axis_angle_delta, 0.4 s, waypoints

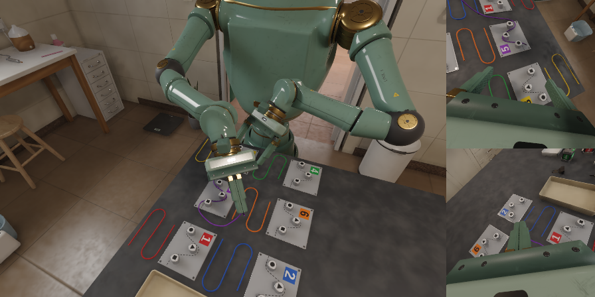R 622 146 917, 55 56 -62, 71 -70 0, 0. L 395 60 869, 61 -31 -73, -46 -89 0, 110. Camera 896 276 1374, -63 -39 -67, -49 87 -4

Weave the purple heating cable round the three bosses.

right position: 0.1 3.9 -7.2; rotation: 0.33 -0.28 0.90 2.1; gripper: 0.0
left position: -0.2 0.0 0.0; rotation: 0.49 0.87 0.01 0.2
